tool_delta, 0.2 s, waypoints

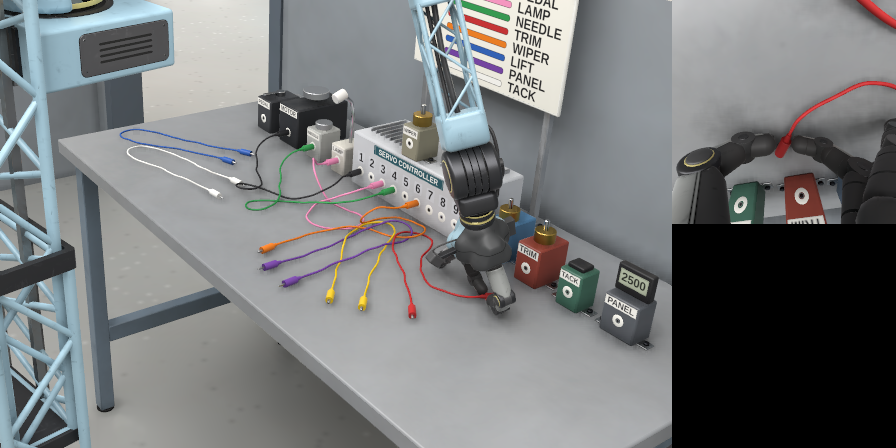R 310 861 1435, 23 96 16, -37 -7 93, 18, tips 0 -22 157, 30 125 157, 0 19 160, -30 125 157. Camera 866, 2 45 89, 100 -4 0

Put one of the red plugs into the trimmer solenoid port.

R503500503499501500488t500504501i500501499m500492500r500500500
